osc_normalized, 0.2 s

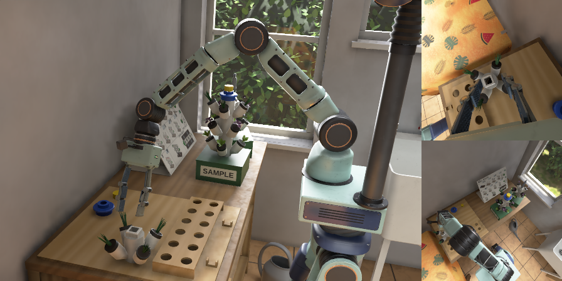R 566 231 166, 5 45 -89, 98 -18 -4, 54. Base. Camera 128 1213 790, 20 -91 -36, -97 -23 5

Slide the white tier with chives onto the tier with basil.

[-0.061, -0.112, -0.017, 0.124, -0.040, 0.150, 0.21, 0.000, 0.000, 0.000]
